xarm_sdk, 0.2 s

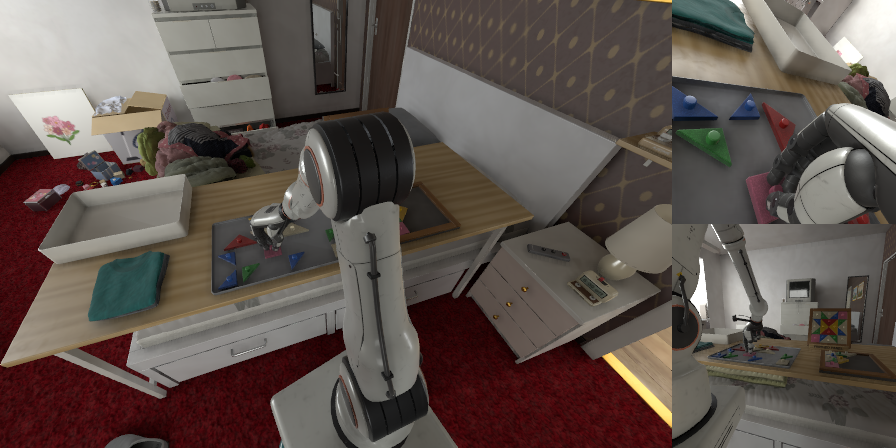R 611 23 37, 4 2 -100, 85 53 5, 5, tips 21 53 177, 33 80 178, 9 79 178, -14 57 89, -30 57 80. Base. Camera 11 116 728, 60 -35 -72, -50 -86 0
arm.set_servo_cartesian([611.0, 23.1, 37.0, 177.4, 0.0, 122.1])
arm.set_gripper_position(33)
arm.move_thumb(21.5, 52.9, 176.6)
arm.move_index(33.4, 79.7, 177.9)
arm.move_middle(8.9, 79.3, 178.4)
arm.move_ring(-13.7, 57.3, 88.6)
arm.move_little(-29.7, 56.7, 79.5)
base.move(0.0, 0.0, 0.0)

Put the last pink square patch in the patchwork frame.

arm.set_servo_cartesian([611.2, 23.1, 36.5, 177.3, 0.1, 122.1])
arm.set_gripper_position(0)
arm.move_thumb(21.4, 57.9, 174.6)
arm.move_index(33.9, 78.1, 177.8)
arm.move_middle(8.3, 76.0, 177.1)
arm.move_ring(-13.7, 58.3, 84.6)
arm.move_little(-29.7, 57.7, 76.5)
base.move(-0.1, 0.0, 0.0)
